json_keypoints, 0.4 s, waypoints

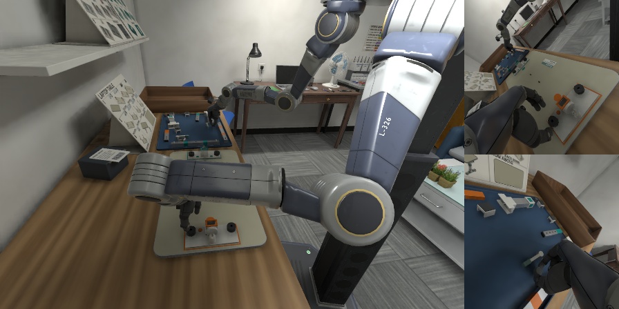R 526 -521 832, 0 0 -100, 74 -67 0, 3, tips 15 34 124, 15 62 125, 6 44 72, -10 40 63, -21 39 57. L 459 223 876, 0 1 -100, 5 100 0, 43, tips 15 -18 124, 23 -76 125, 6 -76 125, -10 -40 66, -21 -39 60. Base. Camera 339 600 1298, 5 -86 -51, -99 -9 5
{"right": {"points": [526.1, -521.0, 951.6, 517.8, -512.9, 831.6, 534.9, -528.6, 831.6], "thumb": [14.9, 34.3, 124.1], "index": [15.4, 61.7, 125.1], "middle": [6.4, 43.5, 71.6], "ring": [-9.5, 40.3, 63.2], "little": [-20.9, 38.9, 56.7]}, "left": {"points": [459.3, 222.3, 995.8, 460.5, 254.2, 875.9, 457.1, 191.6, 875.6], "thumb": [14.7, -18.1, 123.8], "index": [23.2, -75.8, 124.9], "middle": [6.1, -75.6, 125.0], "ring": [-9.6, -40.3, 66.0], "little": [-21.5, -38.9, 60.1]}, "base": [0.0, 0.0, 0.000]}

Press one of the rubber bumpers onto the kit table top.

{"right": {"points": [520.9, -479.4, 1002.8, 512.7, -474.0, 882.8, 529.8, -484.3, 882.9], "thumb": [16.0, 47.3, 120.2], "index": [17.3, 48.9, 121.4], "middle": [6.5, 43.7, 66.6], "ring": [-9.4, 40.2, 58.2], "little": [-20.5, 38.9, 53.0]}, "left": {"points": [459.0, 222.5, 995.9, 460.3, 254.4, 876.0, 456.9, 191.8, 875.8], "thumb": [14.9, -17.8, 123.9], "index": [23.2, -75.8, 125.0], "middle": [6.2, -76.3, 125.1], "ring": [-9.6, -40.4, 65.8], "little": [-21.3, -38.8, 60.1]}, "base": [0.0, 0.2, 0.000]}
